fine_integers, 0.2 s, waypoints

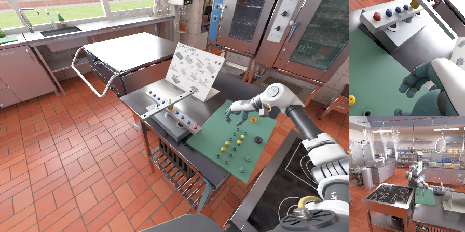R 453 -452 113, 0 1 -100, 79 62 1, 24, tips 15 27 124, 23 67 125, 6 67 125, -10 40 66, -22 39 60. Base. Head -17 44. Camera 71 -31 622, 69 -21 -69, -29 -96 0
45318,-45177,11259,-13747,-28248,-99,2435,1533,2736,12439,2349,6658,12533,616,6684,12537,-978,4044,6640,-2152,3928,5978,0,0,0,-2986,7593

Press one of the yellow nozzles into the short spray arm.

42338,-48987,8524,-13312,-28452,-27,2428,1545,2713,12442,2360,6634,12566,614,6631,12543,-981,4000,6619,-2131,3935,5926,-86,-29,-13,-2976,7585
